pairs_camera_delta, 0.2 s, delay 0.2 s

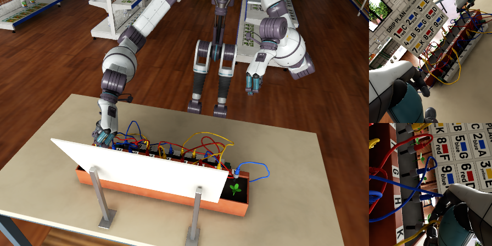R -334 83 982, -59 78 23, 44 54 -72, 0, tips 24 43 133, 27 69 136, 9 55 79. L 289 -129 1073, 11 80 59, 52 -55 65, 14, tips 24 -34 133, 26 -83 135, 9 -54 93. Base. Camera 861, 4 -75 -66

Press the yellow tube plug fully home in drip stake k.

R: position x=-3 y=+4 z=+3 rotation rx=-1.1 ry=+1.1 rz=-1.3 thumb thumb_x=+2 thumb_y=+10 thumb_z=-4 index index_x=+2 index_y=-10 index_z=-5 middle middle_x=+0 middle_y=+1 middle_z=-1 | L: position x=+0 y=+0 z=+0 grip=+1 thumb thumb_x=+0 thumb_y=+0 thumb_z=+0 index index_x=+0 index_y=+0 index_z=+0 middle middle_x=+0 middle_y=+0 middle_z=+0 | base forward=+0 left=+0 turn_left=+0.0
